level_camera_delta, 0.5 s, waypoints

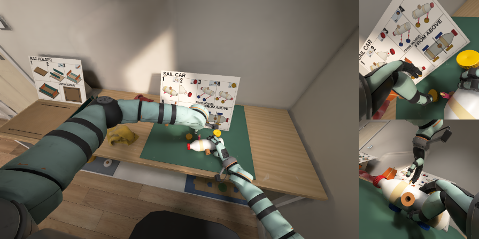R 137 591 358, -48 57 67, -5 -78 62, 46, tips 12 11 104, 20 70 106, 5 69 105. L 70 528 423, 0 100 0, -6 0 -100, 54, tips 12 -6 104, 20 -72 105, 6 -73 105. Base. Head 11 42. Camera 642, -2 74 67, 100 2 0

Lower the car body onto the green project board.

R500500500500500500485t504537488i498480497m499482495 L469554507499515499501t500501500i500500500m500500500 B500500500
